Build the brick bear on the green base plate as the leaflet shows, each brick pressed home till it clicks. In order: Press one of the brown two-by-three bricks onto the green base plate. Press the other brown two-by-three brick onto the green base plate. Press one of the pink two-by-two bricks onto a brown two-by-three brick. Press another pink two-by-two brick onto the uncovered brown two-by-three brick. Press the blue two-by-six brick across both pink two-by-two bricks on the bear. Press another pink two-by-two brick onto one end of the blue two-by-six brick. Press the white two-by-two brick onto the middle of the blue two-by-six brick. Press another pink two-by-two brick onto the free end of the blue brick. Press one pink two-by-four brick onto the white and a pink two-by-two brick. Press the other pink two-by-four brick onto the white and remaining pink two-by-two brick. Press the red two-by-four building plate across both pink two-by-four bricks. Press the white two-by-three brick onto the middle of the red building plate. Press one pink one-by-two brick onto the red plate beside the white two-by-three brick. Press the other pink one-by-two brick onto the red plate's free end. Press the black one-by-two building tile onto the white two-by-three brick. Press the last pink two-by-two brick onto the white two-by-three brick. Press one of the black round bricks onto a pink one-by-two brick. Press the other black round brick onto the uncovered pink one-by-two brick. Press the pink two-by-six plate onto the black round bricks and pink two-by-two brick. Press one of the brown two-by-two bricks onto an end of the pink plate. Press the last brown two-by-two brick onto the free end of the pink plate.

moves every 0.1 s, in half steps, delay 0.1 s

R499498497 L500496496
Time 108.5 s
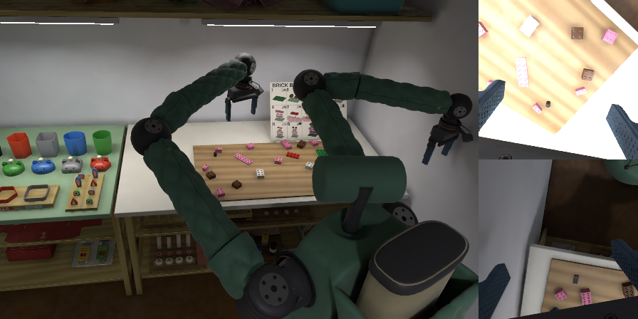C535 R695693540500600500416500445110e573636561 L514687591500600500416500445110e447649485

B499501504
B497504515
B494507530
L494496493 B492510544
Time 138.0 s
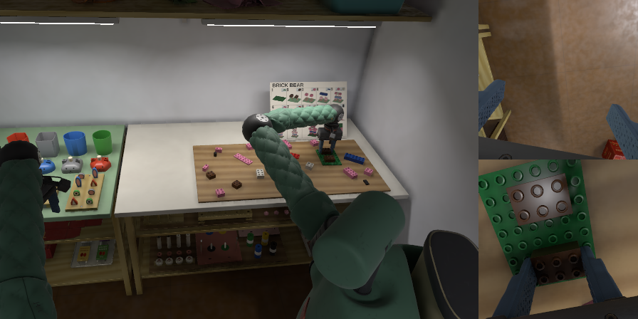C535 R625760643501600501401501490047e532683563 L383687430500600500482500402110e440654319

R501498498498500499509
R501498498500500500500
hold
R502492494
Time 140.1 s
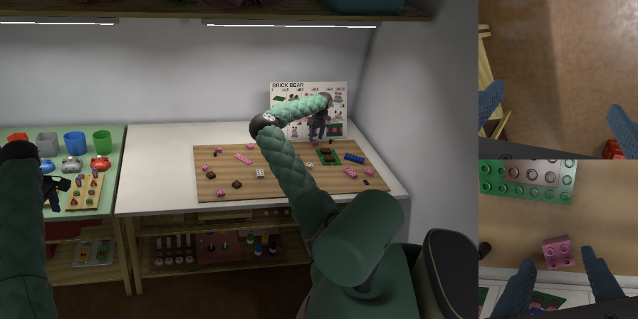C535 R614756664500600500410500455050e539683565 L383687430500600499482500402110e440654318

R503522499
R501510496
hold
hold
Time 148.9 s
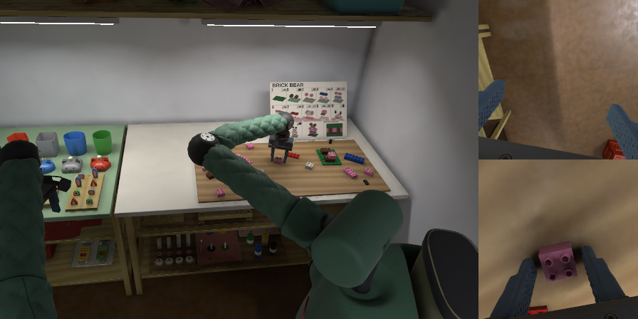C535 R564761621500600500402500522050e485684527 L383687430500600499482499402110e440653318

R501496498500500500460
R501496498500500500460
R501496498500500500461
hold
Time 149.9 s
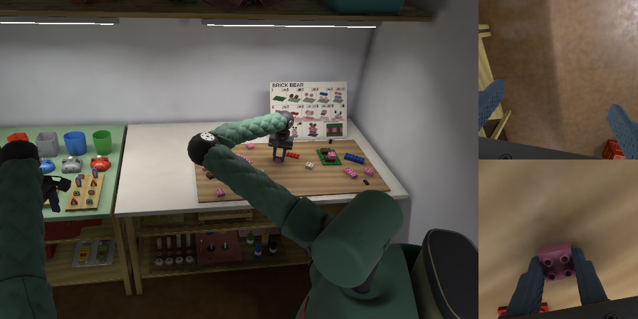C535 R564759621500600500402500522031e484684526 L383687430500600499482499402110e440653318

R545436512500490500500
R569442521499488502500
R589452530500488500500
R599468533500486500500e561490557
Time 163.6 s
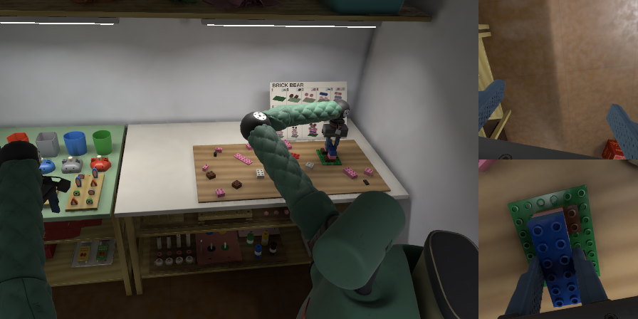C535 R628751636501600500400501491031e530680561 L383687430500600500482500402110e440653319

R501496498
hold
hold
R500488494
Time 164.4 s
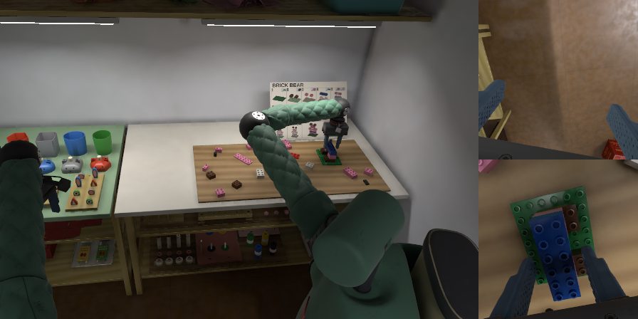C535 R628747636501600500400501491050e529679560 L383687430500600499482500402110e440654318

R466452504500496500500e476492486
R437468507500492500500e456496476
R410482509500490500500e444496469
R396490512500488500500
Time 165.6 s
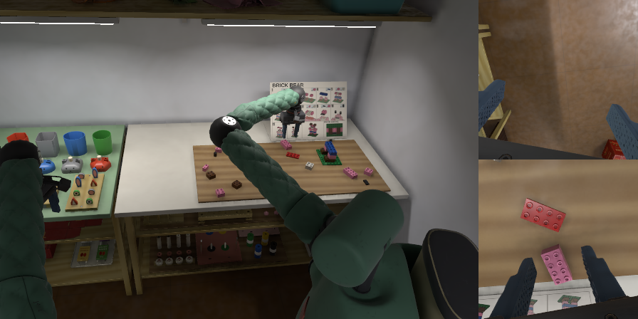C535 R574740643501600500404501471050e501675541 L383687430500600499482499402110e440653318

R394518511500488500500e463520470
R396518512502490501500e466524473
R399522511502490501500e470528479
R407524510500488500500e475526481
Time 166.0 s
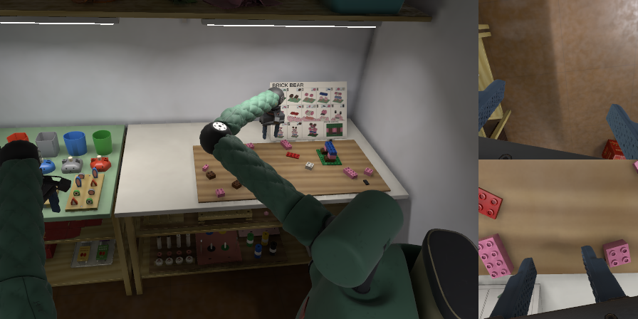C535 R550745646500600500407500464050e493678535 L383687430500600499482499402110e440654318

R421530509499490502500e481532488
R439530508499492502500e486536492
R466524504e493528497
R485520500502498501500e496522500
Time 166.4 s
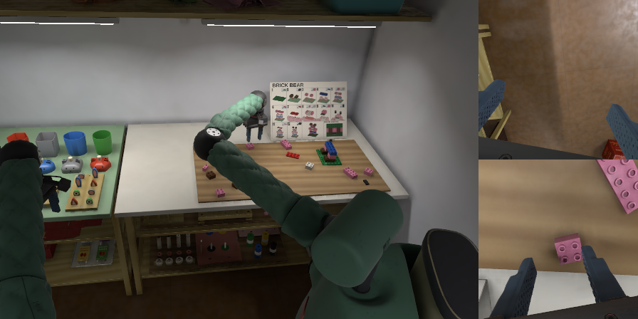C535 R533751648500600500410500457050e489682531 L383687430500600499482499402110e440653318

hold
R501500498
hold
hold
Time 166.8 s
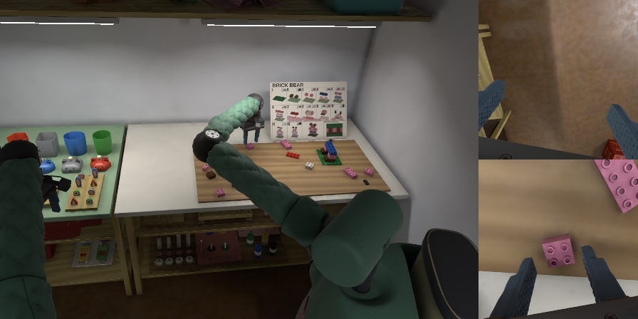C535 R531754649500600500410500456050e488684531 L383687430500600499482500402110e440653318

hold
hold
R503494497
hold
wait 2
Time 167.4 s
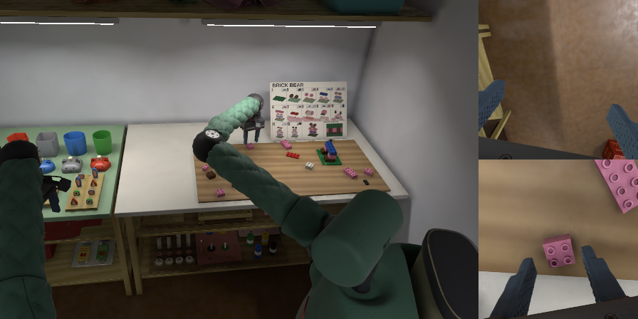C535 R531754649500600500410500456050e488684531 L383687430500600499482499402110e440653318

R501512498
R500528500
R500532500
R501524498
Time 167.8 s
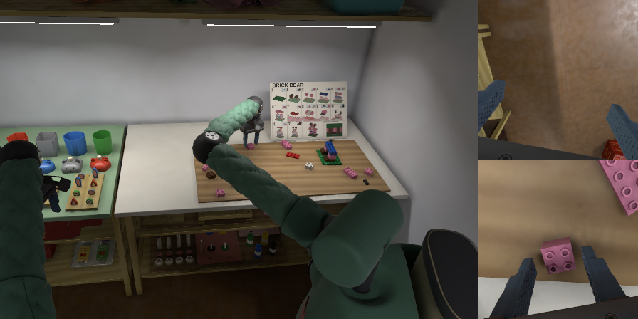C535 R531759649500600500410500456050e488686531 L383687430500600499482499402110e440653318

R501510496
hold
hold
R503496499500500500460
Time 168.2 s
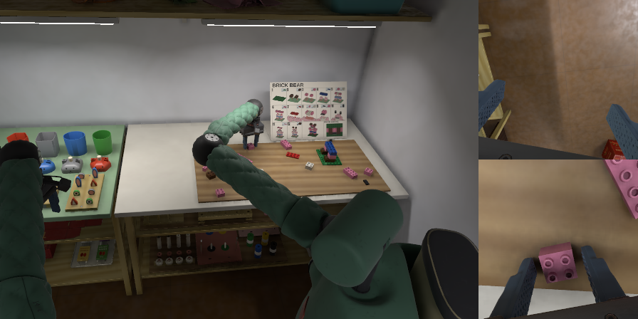C535 R531761649500600500410500456050e488688531 L383687430500600499482499402110e440653318

R503496499500500500460
R501496498500500500460
R501496498500500500469
hold
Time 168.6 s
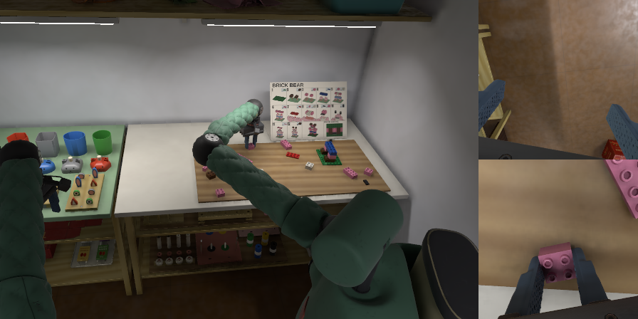C535 R531762649500600500410500456031e488688532 L383687430500600499482499402110e440653318

hold
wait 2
R503480499
R505462498500502500500
R525446493500504500500e506482502
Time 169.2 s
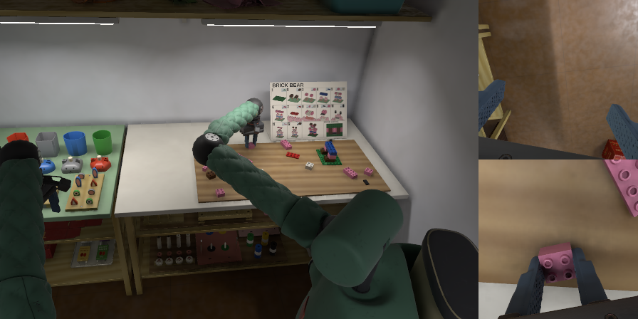C535 R531759649500600500410500456031e488687532 L383687430500600499482499402110e440653318

R548438487500506500500e510476506
R574440482500508500500e515476510
R591450478500510500500
R598458477500512500500
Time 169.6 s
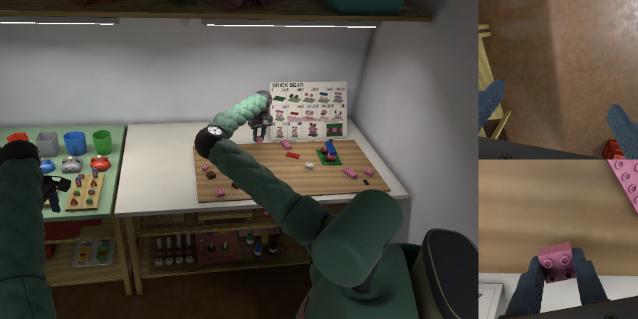C535 R542748646500600500408500461031e490681532 L383687430500600499482500402110e440653318

R600464476500510500500
R600470476500510500500e527490524
R607472476500510500500e531488525
R605476475500510500500e532494528
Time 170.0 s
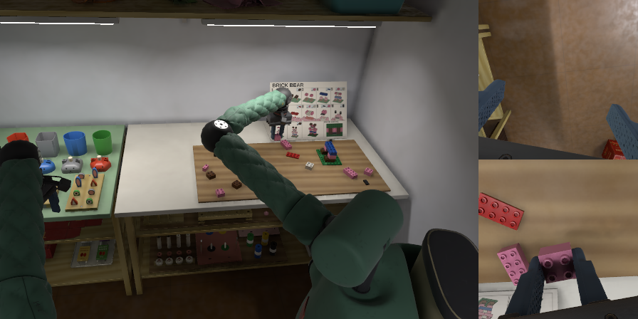C535 R564741642499600500405500468031e495676536 L383687430500600499482499402110e440653318

R605478475500510500500e532500528
R603482475500512500500e534500529
R602484476498510499500e536502529
R605486475498510499500e540504534
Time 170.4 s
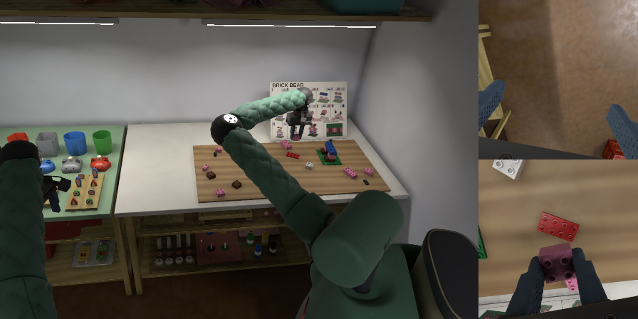C535 R589737636499600500403499477031e506673544 L383687430500600499482500402110e440653318

R605488475500510500500e539506531
R606492474501510498500e543506532
R607496474501510498500
R600500478500510500500
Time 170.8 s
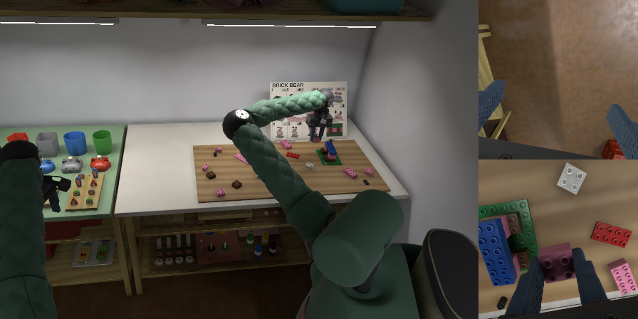C535 R609736632500600500401500483031e513672550 L383687430500600499482499402110e440653318

R595506478500510500500
R577516481500508500500
R553522487500506500500
R527524492
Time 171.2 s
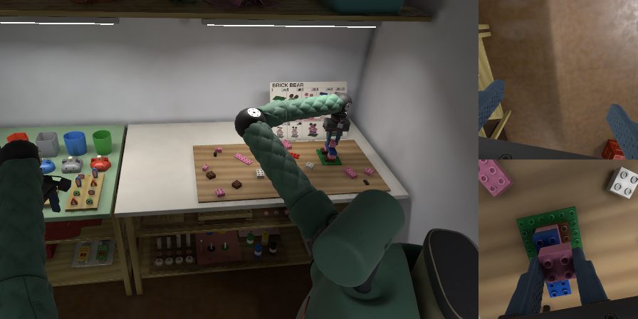C535 R626739628499600500401499490031e524674557 L384687430500600499482499402110e440654318

R510520496
R501510498
R501502498
hold
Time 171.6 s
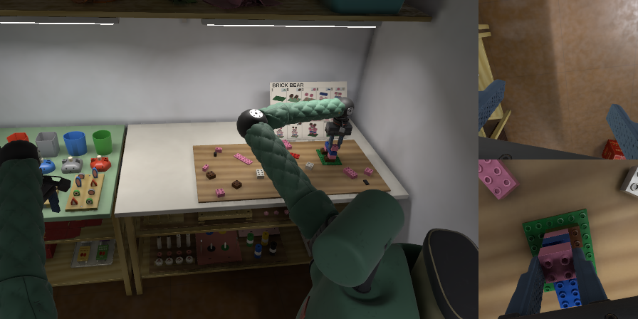C535 R629743628500600500400500491031e526675558 L383687430500600499482499402110e440654318

hold
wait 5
R499498497
R499500497501498498500
R501500498
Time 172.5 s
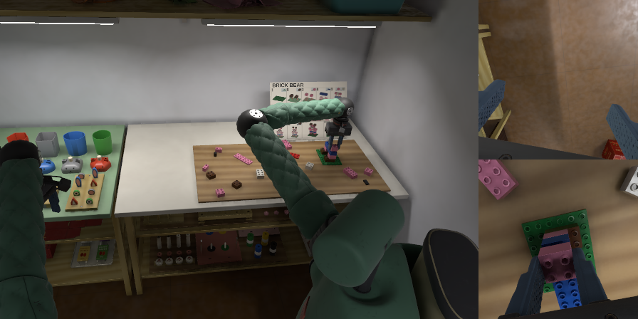C535 R628744628500600500400500490031e526676558 L383687430500600499482499402110e440654318

R503502499500500500500
R503504499
R501504496
hold
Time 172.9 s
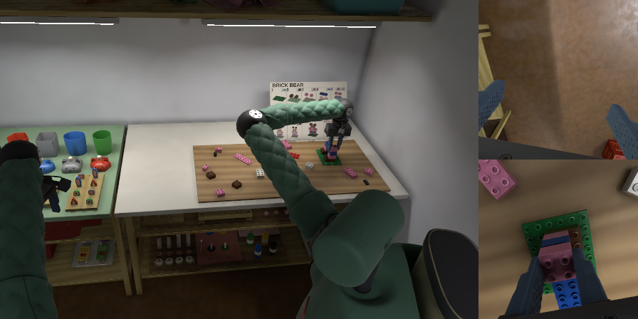C535 R628745628500600500401500490031e526676558 L383687430500600499482499402110e440654318

hold
hold
R503504499
R503508499
R501512498
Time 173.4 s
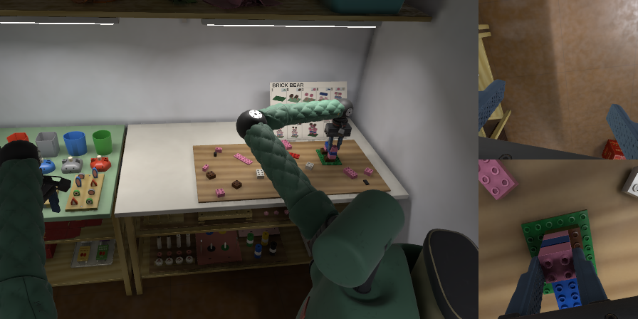C535 R628745628500600500401500490031e526676558 L383687430500600499482500402110e440654318

R501512498
R501514498
R501516498
R501518498
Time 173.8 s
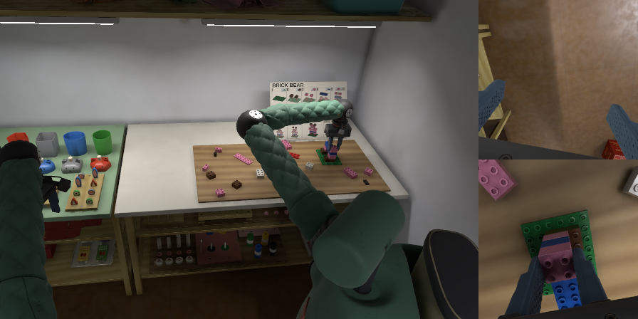C535 R628746628500600500401500490031e526677558 L383687430500600500482500402110e440653318

hold
hold
R503508499
R503500499500500500514
R501498498
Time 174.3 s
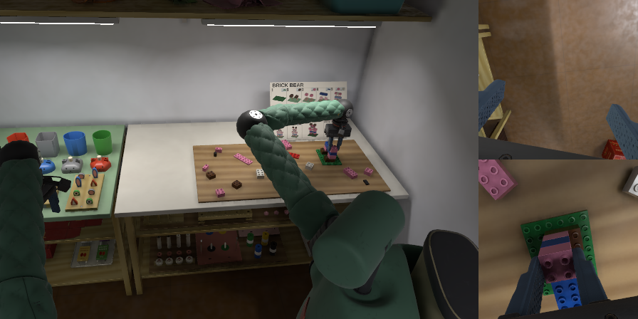C535 R628746628500600500401500490031e526677559 L383687430500600499482499402110e440654319

hold
R501498496
R501492496
R501478496e495492496
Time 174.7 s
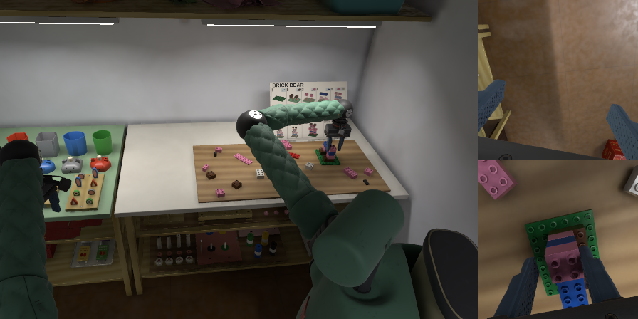C535 R628746628500600500401500490045e526677558 L383687430500600499482499402110e440654318

R501464496500500500505
R501452496
R495448496500502500500
R476454486500510500500
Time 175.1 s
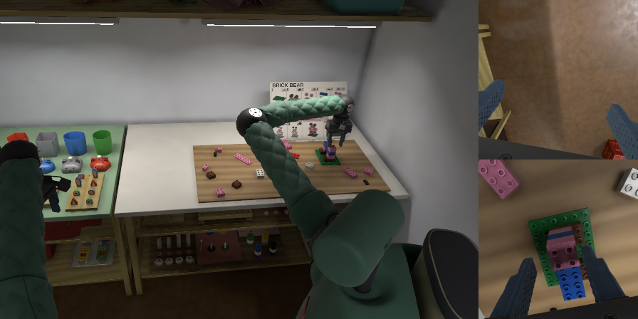C535 R628738628501600500400500490050e526674558 L383687430500600499482500402110e440654318

R455468473500520500500
R436482461500530500500
R425496455500534500500
R425516457499536502500
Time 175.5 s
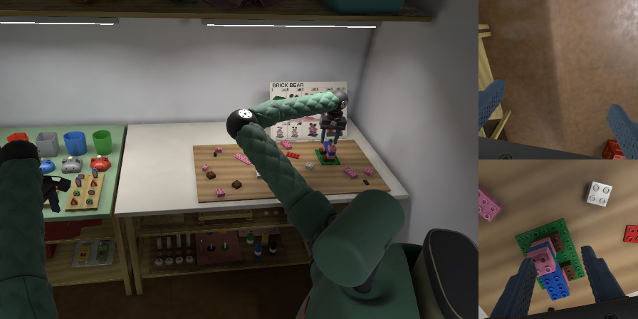C535 R617733622501600500400501507050e517673552 L383687430500600499482500402110e440654318

R430534461499538502500
R443554466500536500500
R457564474500534500500
R474564483499530502500e474532485
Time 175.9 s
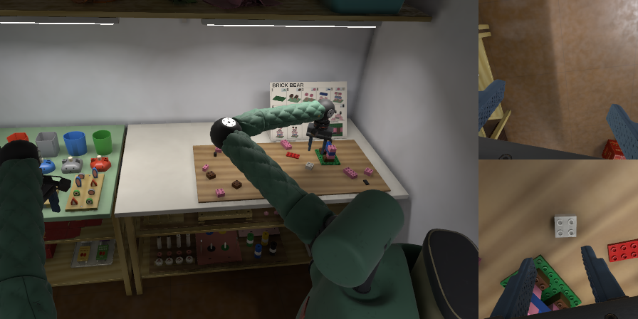C535 R603742614501600500406501533050e503677543 L383687430500600499482499402110e440653318

R489556491499524502500e482524491
R498538495502514501500
R500524496502508501500
R501510498
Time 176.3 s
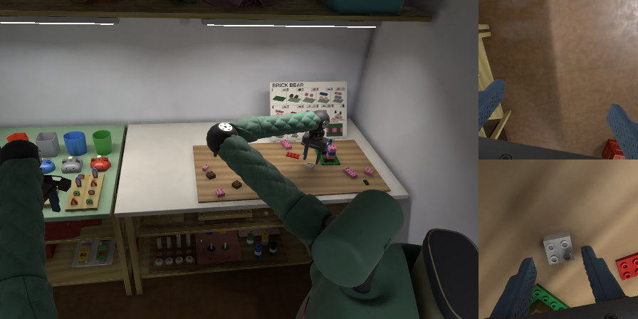C535 R600753612500600500412500547050e500682541 L384687430500600499482499402110e440653318

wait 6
R503496499
hold
hold
hold
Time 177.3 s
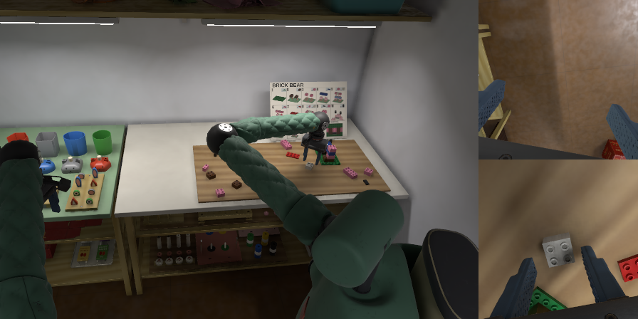C535 R600754613500600500412500548050e500682542 L383687430500600499482499402110e440653318

R501514498
R499528497
R501532498
R501524498
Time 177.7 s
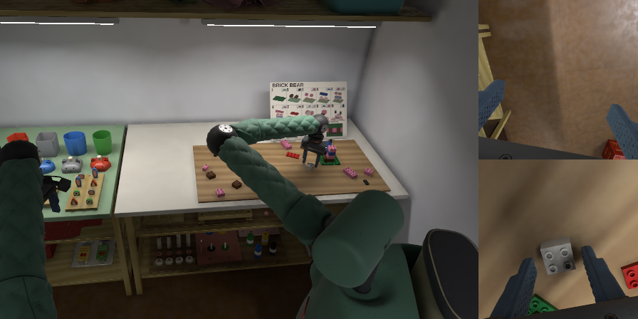C535 R600759613500600500412499548050e500684542 L383687430500600499482499402110e440653318

R501512498
R501500498500500500500
hold
R503496499500500500460
R503498499500500500460
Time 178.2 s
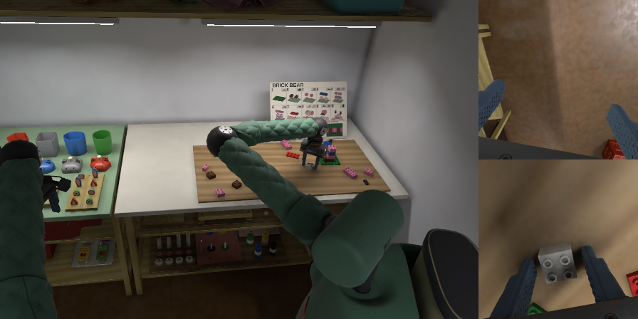C535 R600762613500600500412500548050e500685542 L383687430500600499482500402110e440653318

R501498498500500500460
R501496498500500500467
hold
hold
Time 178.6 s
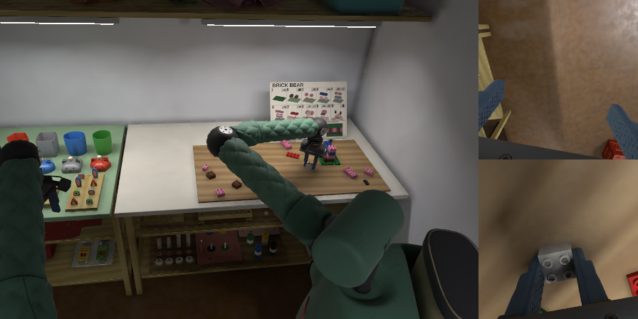C535 R600762613500600500412500548031e500686542 L383687430500600499482499402110e440653318

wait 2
R503480499500498500500
R504460500500494500500
R510434506500484500500
R521416513500474500500
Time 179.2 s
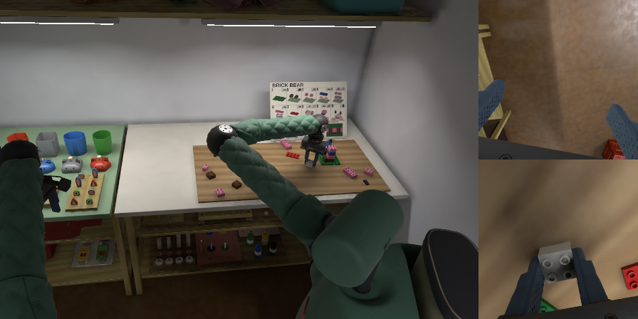C535 R600756613500600500411500545031e500684542 L383687430500600499482499402110e440653318

R537410526500468500500
R552414538500466500500
R564428550502466501500
R572440557502466501500e571476544
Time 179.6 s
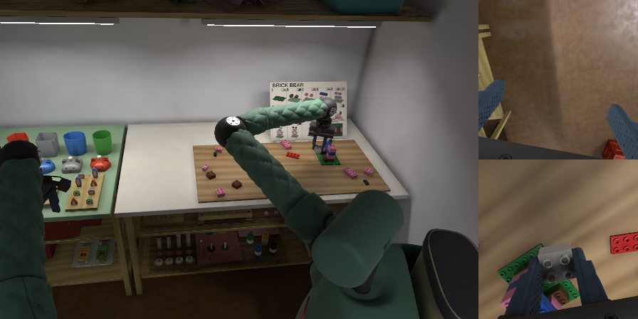C535 R609738620500600500403500523031e507678546 L383687430500600499482500402110e440653318

R576462558500466500500e576486546
R574482558500468500500e575496543
R559506545502472501500
R541524532502478501500
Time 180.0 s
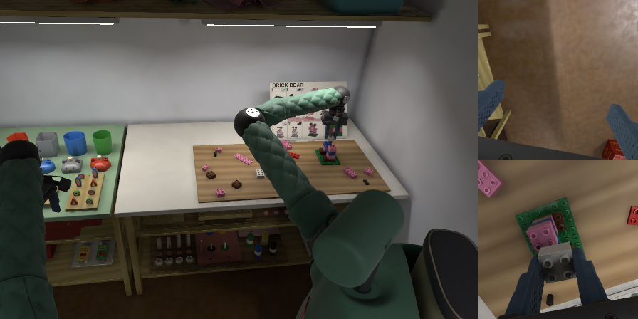C535 R624732633500600499400500498031e524673556 L383687430500600499482499402110e440654318

R518530514
R506524502
R501512496
R501502496500498500500
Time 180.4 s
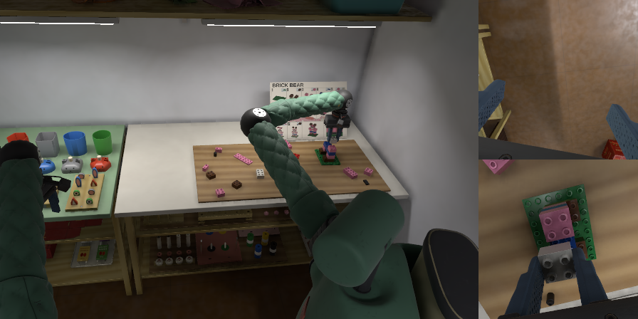C535 R628739636500600500400500491031e530675560 L383687430500600499482499402110e440654318

hold
hold
R496500500
R489506500
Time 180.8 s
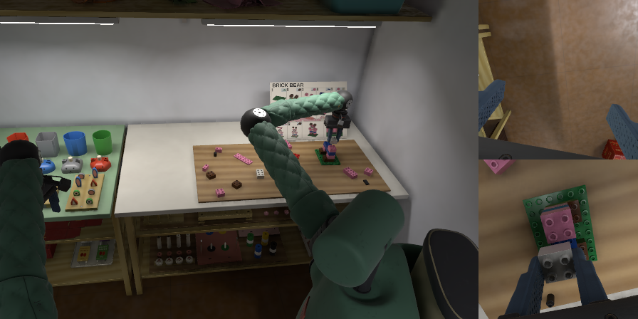C535 R628739636500600500400500490031e530675560 L383687430500600499482499402110e440654318

R492514499
R497518497
R501518496
R503514497
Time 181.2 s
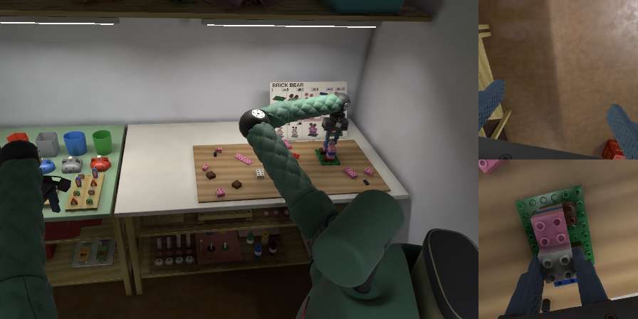C535 R626743636500600500400500490031e529676560 L383687430500600499482499402110e440654318

R503510499
R501504498
R501502498
hold
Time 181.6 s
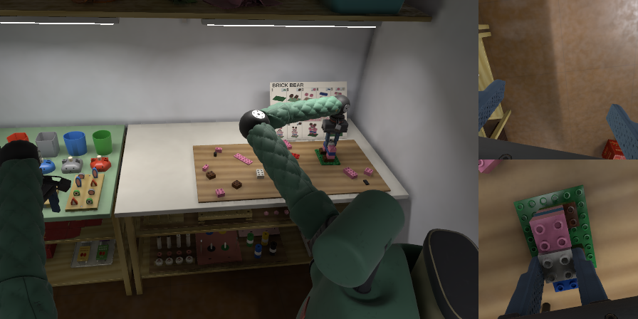C535 R626745636500600500400500490031e529677560 L383687430500600500482500402110e440654318

hold
R501498498
R501496498
R501494498501498498500
hold
R501496496499500497500
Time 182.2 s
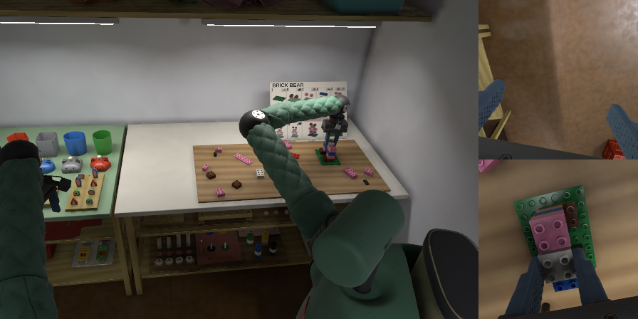C535 R626745636500600500401500490031e528677560 L383687430500600499482499402110e440654318

R501500496
R501502498
R501502498
hold
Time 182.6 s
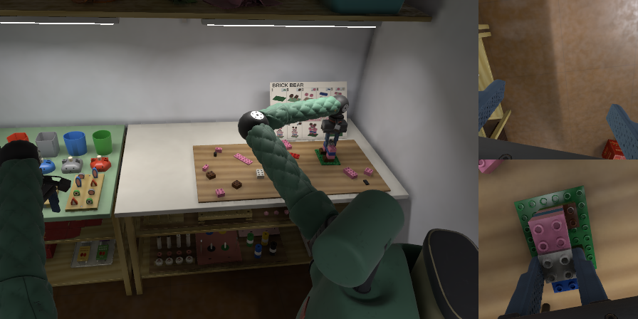C535 R626745636501600499401501490031e528678560 L383687430500600499482500402110e440654318

hold
R501504498
R501508498
R501512498
R501514498
R501514498
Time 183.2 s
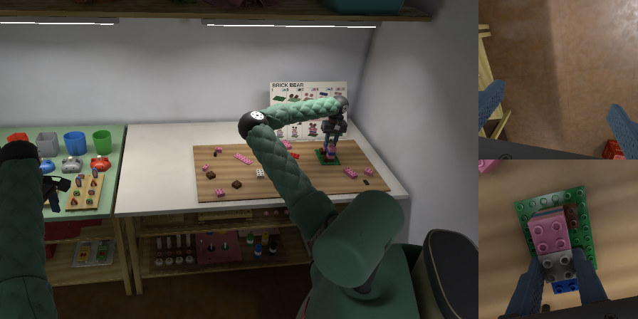C535 R626746636502600499401502490031e528678560 L383687430500600499482500402110e440654318

R501516498
hold
R501518498
hold
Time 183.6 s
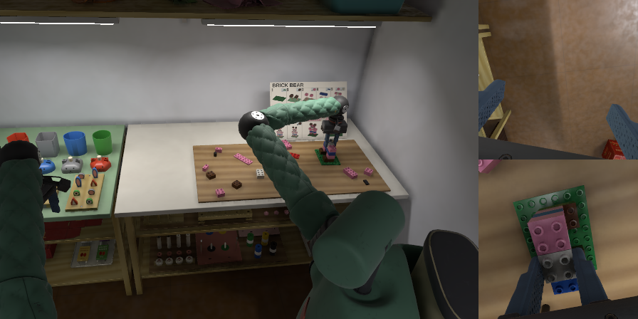C535 R626746636501600500401501490031e528678560 L383687430500600500482500402110e440654318

hold
R501508498
R501500498500500500514
R501498498
hold
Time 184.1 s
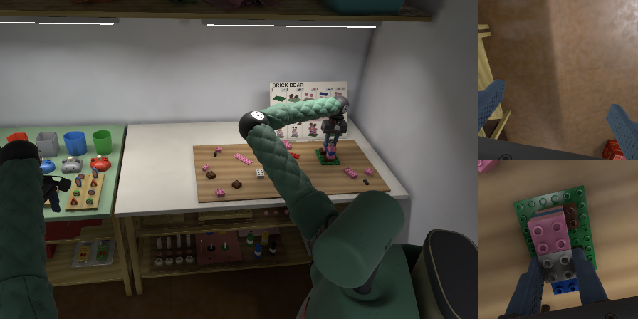C535 R626746636501600500401501490031e528678560 L383687430500600499482499402110e440654319

R501496496
R501490496
R501476496
R504462495500500500505
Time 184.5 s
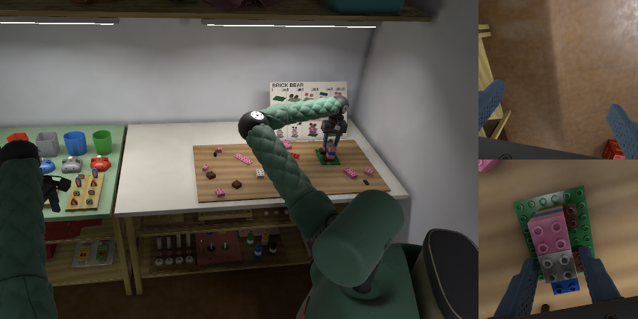C535 R626745636501600499401501490045e528678560 L383687430500600499482499402110e440654318

R513446490500506500500
R526440483500516500500e506488500
R551454464500526500500e517492507
R575476448502534501500e525500512
